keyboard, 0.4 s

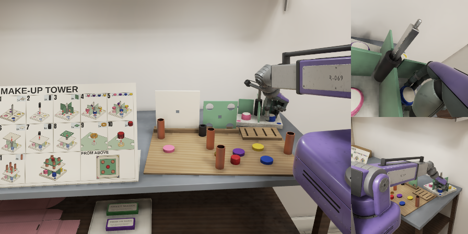R 398 501 1171, -2 100 3, 73 0 68, 33, tips 15 21 122, 24 69 123, 7 69 123, -8 29 64, -17 31 57. Base. Camera 538, 0 39 92, 100 1 0

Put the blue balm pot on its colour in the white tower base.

> a1 r1 s1 z2 thumb -2 -21 6 index 1 11 2 middle 0 12 3 ring -1 0 2 little -2 0 -1
